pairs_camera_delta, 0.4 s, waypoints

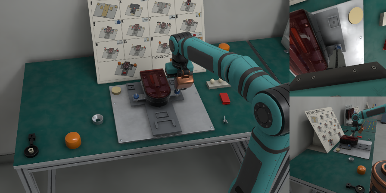R 144 -45 1452, -1 73 68, 98 -12 14, 3. Base. Camera 1035, 1 -73 -68

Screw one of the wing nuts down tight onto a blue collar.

position x=+1 y=+3 z=+3 rotation rx=-0.2 ry=+8.0 rz=+7.5 grip=-3 | base forward=+0 left=+0 turn_left=+0.0
